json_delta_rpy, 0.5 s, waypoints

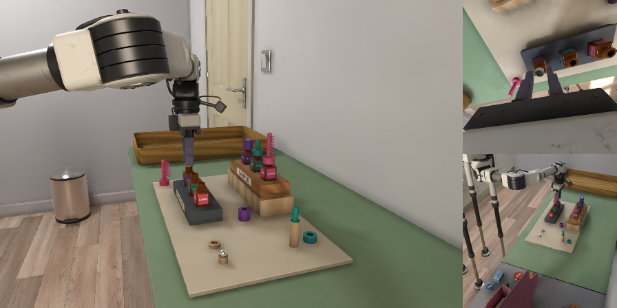R 631 301 107, 0 0 -100, 23 -97 0, 27. Base. Camera 705 -551 355, 4 96 -27, 100 -4 0

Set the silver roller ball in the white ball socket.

{"arm": {"position": {"x": 8.3, "y": -40.4, "z": 20.0}, "rotation": {"roll": 0.0, "pitch": 0.1, "yaw": -0.4}}, "base": {"forward": -0.2, "left": -0.2, "turn_left": 0.0}}
